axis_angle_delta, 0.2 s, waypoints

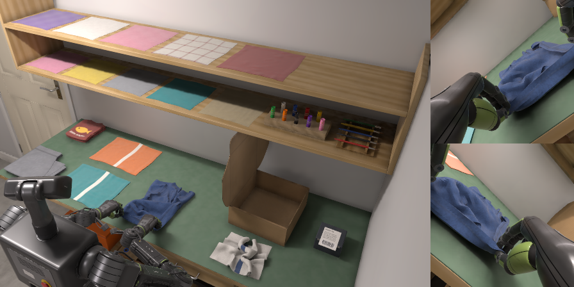R 477 -38 50, 46 -2 -89, 88 17 45, 0, tips 16 43 122, 21 58 125, 4 56 125, -13 53 122, -27 54 109. L 474 152 49, 47 -3 -88, -88 11 -47, 0, tips 15 -45 122, 21 -52 125, 4 -55 125, -12 -49 122, -27 -50 109. Base. Camera -438 -850 1384, 72 38 -58, 46 -89 0

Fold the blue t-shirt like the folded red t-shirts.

right position: -1.2 -0.2 -1.8; rotation: 0.04 -1.00 0.02 1.6; gripper: 0.0; thumb: 0.1 1.0 -0.4; index: -0.1 -0.7 -0.2; middle: 0.1 -0.3 -0.1; ring: 0.0 0.1 0.0; little: 0.0 0.1 0.0
left position: -0.8 -0.1 -1.3; rotation: 0.29 -0.92 -0.28 1.6; thumb: 0.1 -0.8 -0.4; index: -0.1 0.7 -0.3; middle: 0.0 0.5 -0.2; ring: 0.0 -0.1 0.0; little: 0.0 -0.1 0.0
base: 0.0 0.0 0.0
